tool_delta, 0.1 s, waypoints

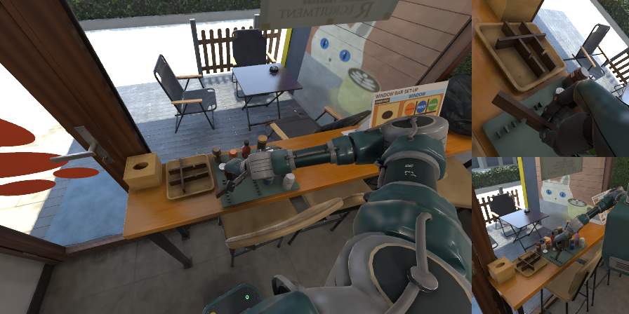R -9 588 366, -1 100 -1, -66 0 75, 4, tips 15 37 124, 24 56 125, 7 56 125, -10 41 57, -22 41 52. Base. Head -25 50. Camera 1614, 0 77 64, 100 0 0

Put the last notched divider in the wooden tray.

R505521504499500489496t501509497i499493498m499494497r500500499l500501499 B500500500 E500499
